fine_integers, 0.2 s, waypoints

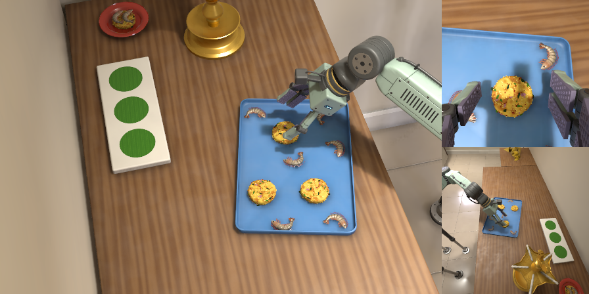R 680 102 888, 58 -12 -81, -7 -99 9, 74. Base. Camera 827 1063 2106, 0 -59 -81, -100 5 -4
67982,10172,88804,28848,-608,9312,7438,0,0,0

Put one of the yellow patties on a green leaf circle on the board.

68003,10572,88404,27641,-4281,9005,7439,0,-1,0
